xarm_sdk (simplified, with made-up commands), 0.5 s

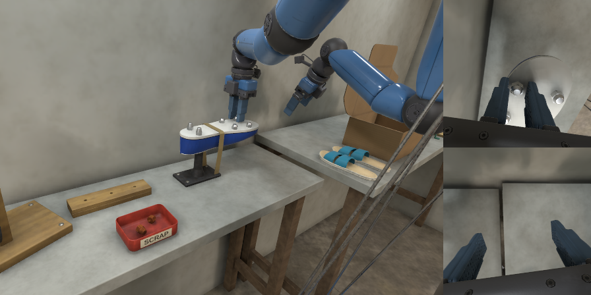R 432 -383 193, 43 -21 -88, -7 -98 20, 94. L 536 -176 163, 0 0 -100, -99 13 0, 26. Camera 36 544 431, 55 -73 -40, -77 -64 10
right.set_servo_cartesian([432.2, -382.8, 192.5, 167.2, -25.9, 1.8])
right.set_gripper_position(850)
left.set_servo_cartesian([536.4, -175.5, 163.0, -179.9, 0.2, -97.6])
left.set_gripper_position(231)

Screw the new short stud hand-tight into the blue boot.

right.set_servo_cartesian([432.2, -382.7, 192.6, 167.2, -25.9, 1.8])
left.set_servo_cartesian([536.6, -175.6, 163.4, -179.7, 0.2, -96.6])
left.set_gripper_position(0)
